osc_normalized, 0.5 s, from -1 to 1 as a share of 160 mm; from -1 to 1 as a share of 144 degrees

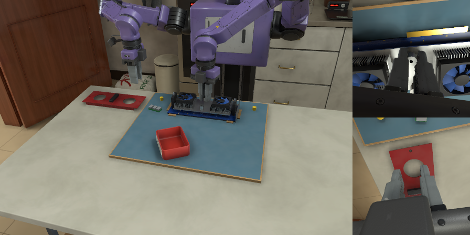R 436 -297 117, 0 -1 -100, 100 0 0, 27. L 409 -37 50, 0 0 -100, 28 96 0, 14. Base. Camera 1385 177 610, -79 -27 -54, -29 95 -5

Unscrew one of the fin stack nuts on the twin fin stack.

[0.000, 0.000, 0.000, 0.000, 0.000, 0.000, 0.43, 0.002, 0.002, 0.001, -0.002, 0.002, 0.271, 1.00, 0.000, 0.000, 0.000]
